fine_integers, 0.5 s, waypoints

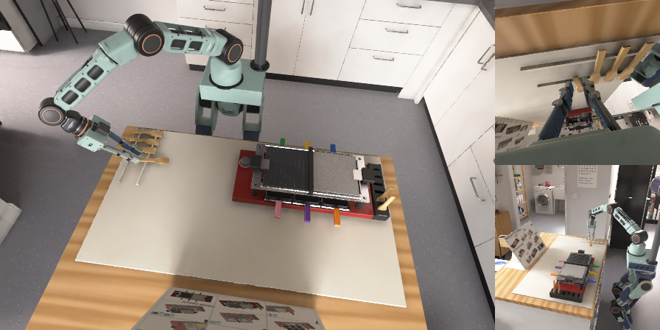R 472 -259 51, -11 62 -78, -99 -17 0, 23. Base. Camera 1040 194 892, -57 -4 -82, -13 99 4
47249,-25889,5117,-19994,16847,7141,2300,0,0,0

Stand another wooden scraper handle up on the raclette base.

47302,-25951,3879,-19958,16931,7072,2300,2,2,0
